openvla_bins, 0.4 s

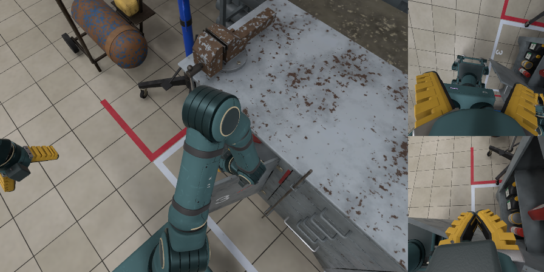R 49 81 969, -49 -12 86, 67 -68 28, 0. L -448 90 690, 5 43 90, 75 -62 25, 87. Camera 1772, -5 -43 -90

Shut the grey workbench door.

126 158 111 122 107 74 0 128 128 128 128 128 128 254
